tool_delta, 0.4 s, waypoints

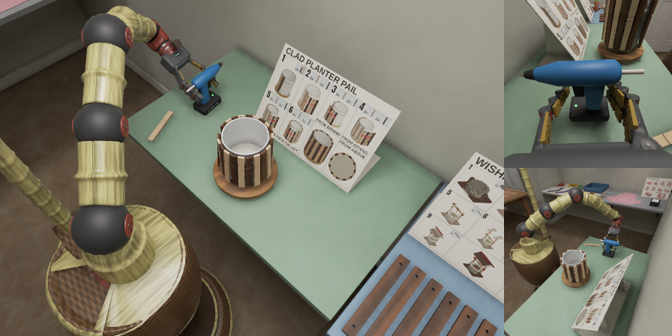R -164 917 944, 70 49 -52, -60 0 -80, 80. Base. Camera 1001, 0 83 55, 100 0 0

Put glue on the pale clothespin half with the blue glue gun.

R500500499499500500482 B500500500
